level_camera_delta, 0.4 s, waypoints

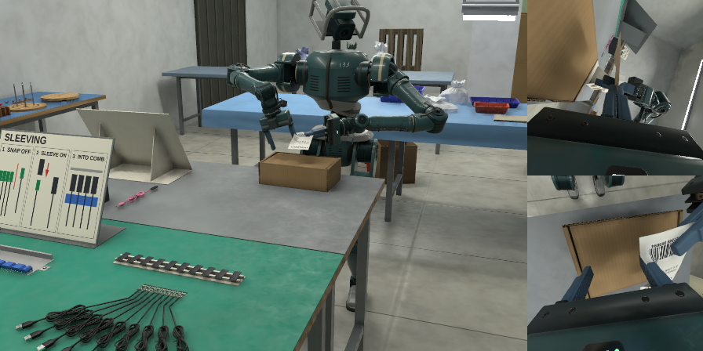R 68 494 1924, 32 95 3, 90 -30 -33, 83. L 157 460 1915, -96 14 -23, -9 -97 -22, 0. Base. Camera 1436, -1 31 95, 100 2 0

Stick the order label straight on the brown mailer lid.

R489500509508531501497 L509500502501501500499 B500500500
